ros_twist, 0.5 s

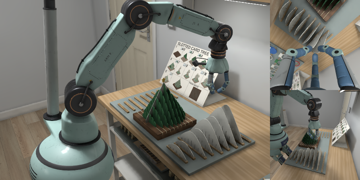R 519 -159 250, -1 1 -100, 98 22 -1, 19, tips 0 -17 147, 15 9 147, -15 9 146. Base. Camera -313 -957 797, 43 79 -43, 86 -50 -5

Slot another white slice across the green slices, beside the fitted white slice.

twist: {linear: {x: 0.035, y: -0.048, z: -0.097}, angular: {x: 0.00, y: -0.01, z: -0.40}}
gripper: {position: 0.019}
thumb: {thumb_x: 0.000, thumb_y: 0.000, thumb_z: 0.000}
index: {index_x: 0.000, index_y: 0.000, index_z: 0.000}
middle: {middle_x: 0.000, middle_y: 0.000, middle_z: 0.000}
cmd_vel: {linear: {x: 0.000, y: 0.000}, angular: {z: 0.000}}
